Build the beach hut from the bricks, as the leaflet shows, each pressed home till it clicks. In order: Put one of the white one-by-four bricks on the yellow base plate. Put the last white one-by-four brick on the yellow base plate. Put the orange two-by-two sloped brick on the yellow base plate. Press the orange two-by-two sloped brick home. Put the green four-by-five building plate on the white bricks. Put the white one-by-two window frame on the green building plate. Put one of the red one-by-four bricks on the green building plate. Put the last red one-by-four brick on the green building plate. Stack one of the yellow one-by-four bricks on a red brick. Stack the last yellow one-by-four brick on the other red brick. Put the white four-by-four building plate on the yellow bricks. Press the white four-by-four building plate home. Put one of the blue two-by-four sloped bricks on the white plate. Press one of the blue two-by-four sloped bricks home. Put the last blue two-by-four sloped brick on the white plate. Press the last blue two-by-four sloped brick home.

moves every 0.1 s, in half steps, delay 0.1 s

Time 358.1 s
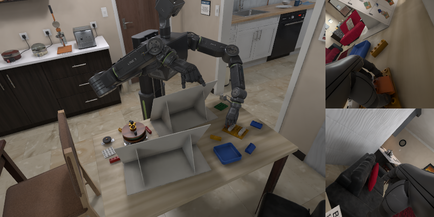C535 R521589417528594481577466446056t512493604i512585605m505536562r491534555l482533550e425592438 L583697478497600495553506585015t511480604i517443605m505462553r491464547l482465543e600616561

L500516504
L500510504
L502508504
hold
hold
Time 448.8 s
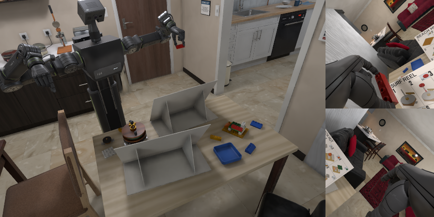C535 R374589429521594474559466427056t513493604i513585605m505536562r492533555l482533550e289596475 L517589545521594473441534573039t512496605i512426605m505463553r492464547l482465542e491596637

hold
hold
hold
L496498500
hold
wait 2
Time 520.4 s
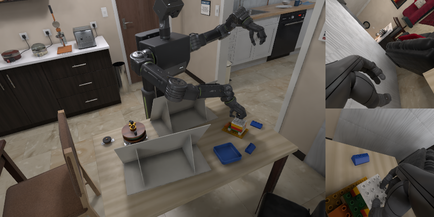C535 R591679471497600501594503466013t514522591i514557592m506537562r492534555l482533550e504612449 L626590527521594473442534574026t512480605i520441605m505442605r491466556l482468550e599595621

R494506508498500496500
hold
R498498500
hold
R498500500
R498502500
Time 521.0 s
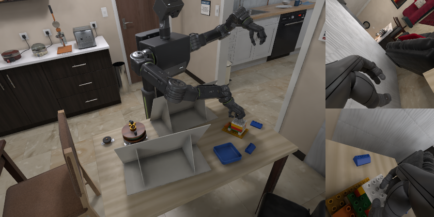C535 R591680473500600500594500466013t514522591i514557592m505537562r492534555l482533550e503613449 L626590527521594473442534574026t512480605i520441605m505442605r491466556l482468550e599595621

R498506498
R498512498
R496516500
R496520502
R496522502
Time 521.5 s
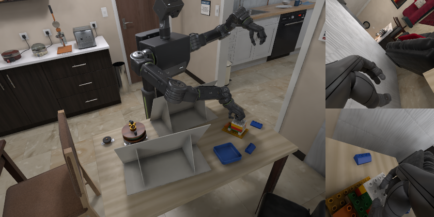C535 R591682472500600500594500466013t514522591i514557591m506537562r492534555l482533550e503614450 L626590527521594473442534574026t512480605i520441605m505442605r491466556l482468550e599595621

R496526502
R496528502
R494526502i499501504
R494522502
R494506502i499502506
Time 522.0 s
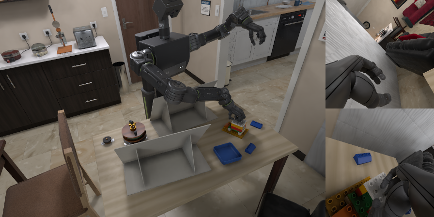C535 R591683472502600499594498466012t514521591i515556587m506537562r492534555l482533550e503616450 L626589527521594473442534574026t512480605i520441605m505442605r491466556l482468550e599594621

R494486502
R494464502i499502507e502472492
R496448502e500464490
R496454502i500501501e500468492
Ri500499498e500482496
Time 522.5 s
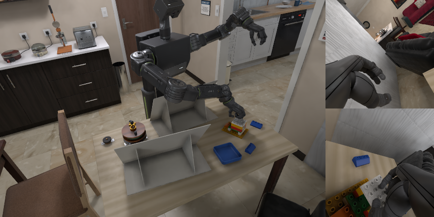C535 R591677473500600500594500466013t514521591i514558595m505537562r492534555l482533550e503611448 L626590527521594473442534574026t512480605i520441605m505442605r491466556l482468550e599595621

Ri500499497
hold
R498498500
hold
Lt500503500i499495501m500503499
Lt500512501i497485502m499514489
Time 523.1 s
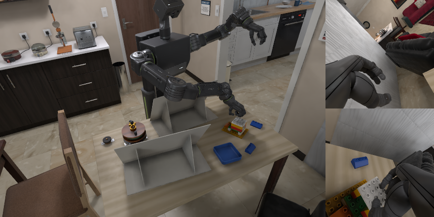C535 R591676473500600500594500466013t514521591i514557592m506537562r492534555l482533550e503610448 L626590527521594473442534574026t512480605i520441605m505442605r491466556l482468550e599595621

Lt500522501i497476501m499522473
Lt501526499i496476498m500517467
Lt501520497i495484496m501508473
Lm501501483
hold
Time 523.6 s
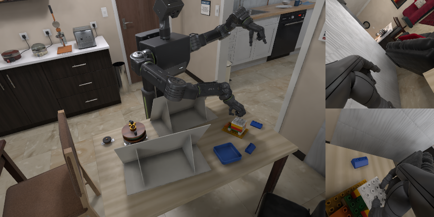C535 R591676472500600500594500466013t514521591i514557592m506537562r492534555l482533550e503610448 L626590527521594473442534574055t513506604i516414605m505463571r491466556l482468550e599595621

Li499497499m500500496
hold
Lm500500499
hold
hold
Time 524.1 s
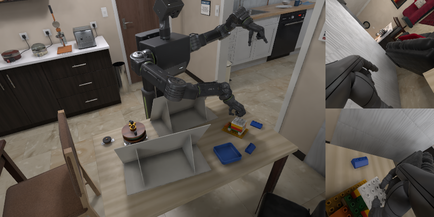C535 R591676473500600500594500466013t514521591i514557592m506537562r492534555l482533550e503610448 L626590527521594473442534574061t513511603i513411604m505463563r491466556l482468550e599595621

R482486492500502498500
R462472480500504496500
R436450467498508494500
R418436455496512494500
R406426449496514492500e412452445
R400422445496514492500
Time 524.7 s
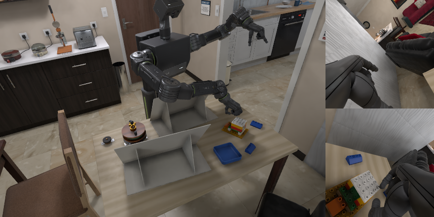C535 R582669468503600499593497463013t514521591i514557592m506537562r492534555l482533550e494607442 L626590527521594473442534574061t513511603i513411604m505463562r491466556l482468550e599595621

R398422445496514494500
R398420445496516494500
R398420445496516494500
R398420445496514494500e384456479
R398420445496514494500e380456487
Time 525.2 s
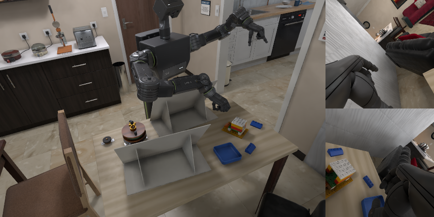C535 R561653456509599495588490453013t514522591i514557592m506537562r492534555l482533550e471598432 L626590527521594473442534574061t513511603i513411604m505463562r491466556l482468550e599595621

R396420445496514494500e376458497
R396420445496516494500e372468505
R398420445496516492500e370472515
R398420445496516492500e370476525
R398422445496514494500
